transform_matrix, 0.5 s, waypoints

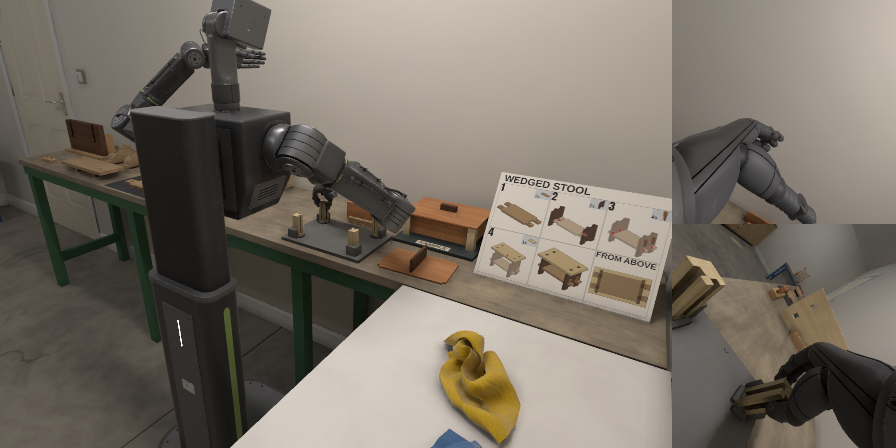R 488 31 78, 31 17 -94, -4 98 17, 23, tips 13 18 105, 20 54 105, 5 54 105, -8 36 47, -18 35 43. L 436 252 563, 38 -92 -9, -92 -39 1, 81, tips 13 10 103, 18 -89 104, 3 -89 105, -11 -90 102, -24 -88 86. Base. Camera -702 -812 617, 77 51 -39, 55 -83 0
right matrix: -0.950 -0.036 0.310 0.488 0.019 0.985 0.172 0.031 -0.311 0.169 -0.935 0.078; gripper: 0.023; thumb: 0.013 0.018 0.105; index: 0.020 0.054 0.105; middle: 0.005 0.054 0.105; ring: -0.008 0.036 0.047; little: -0.018 0.035 0.043
left matrix: 0.041 -0.922 0.385 0.436 -0.077 -0.387 -0.919 0.252 0.996 0.008 -0.086 0.563; gripper: 0.081; thumb: 0.013 0.010 0.103; index: 0.018 -0.089 0.104; middle: 0.003 -0.089 0.105; ring: -0.011 -0.090 0.102; little: -0.024 -0.088 0.086
base: 0.000 0.000 0.000

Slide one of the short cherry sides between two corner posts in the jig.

right matrix: -0.955 0.105 0.278 0.497 0.145 0.981 0.129 0.022 -0.259 0.164 -0.952 0.119; thumb: 0.013 0.019 0.105; index: 0.020 0.056 0.105; middle: 0.005 0.056 0.105; ring: -0.008 0.035 0.048
left matrix: 0.039 -0.922 0.385 0.436 -0.078 -0.387 -0.919 0.252 0.996 0.006 -0.087 0.564
